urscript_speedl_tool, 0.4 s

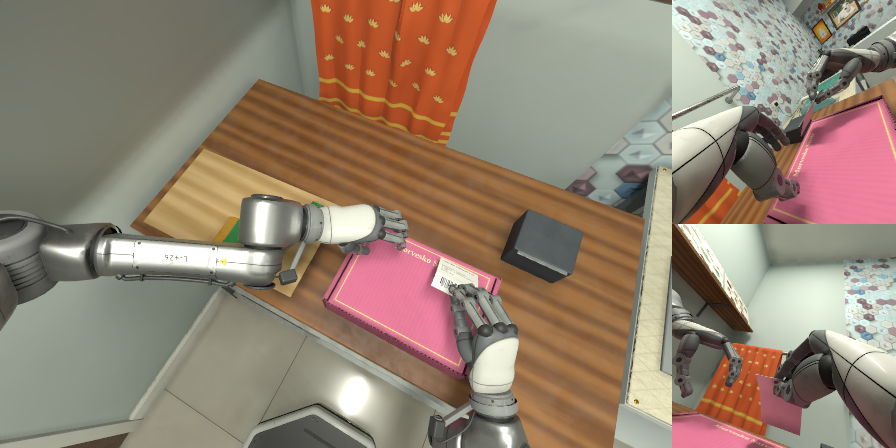R 184 548 133, -19 33 93, 19 -91 36, 0, tips 17 44 134, 25 57 135, 7 55 135, -12 53 131. L 65 576 233, 47 88 5, -88 47 -10, 54, tips 13 -16 134, 25 -85 135, 6 -86 135, -11 -86 131. Base. Camera 729, -3 90 44, 100 4 0

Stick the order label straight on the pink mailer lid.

speedl(in_tool([0.166, -0.059, 0.013, -0.07, 0.01, -0.06]), a=5) # right
rq_move(255) # right
set_thumb([-0.002, -0.001, 0.000]) # right
set_index([0.000, 0.000, 0.000]) # right
set_middle([0.000, 0.000, 0.000]) # right
set_ring([0.000, -0.003, 0.000]) # right
speedl(in_tool([0.000, 0.001, -0.001, 0.00, 0.00, 0.00]), a=5) # left
rq_move(122) # left
set_thumb([0.000, 0.000, 0.000]) # left
set_index([0.000, 0.000, 0.000]) # left
set_middle([0.000, 0.000, 0.000]) # left
set_ring([0.000, 0.000, 0.000]) # left
set_base([0.000, 0.000, 0.000])
